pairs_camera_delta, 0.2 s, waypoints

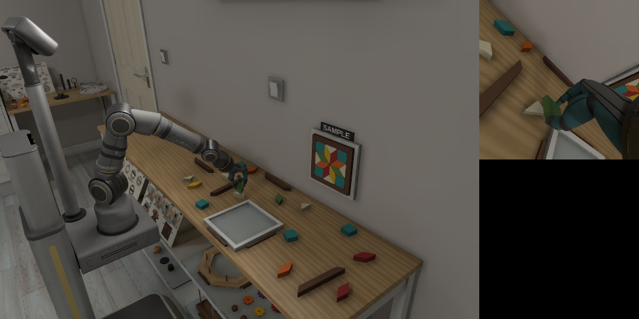R 1 101 1378, 8 88 46, 88 -28 38, 13, tips 13 21 105, 12 57 105, 5 37 55. Base. Camera 764, -5 -90 -44

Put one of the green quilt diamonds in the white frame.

position x=-7 y=+35 z=-69 rotation rx=-0.2 ry=-3.6 rz=-1.8 grip=-13 thumb thumb_x=+0 thumb_y=+6 thumb_z=-2 index index_x=+1 index_y=-6 index_z=-2 middle middle_x=+0 middle_y=+0 middle_z=+0 | base forward=+0 left=+1 turn_left=+0.0
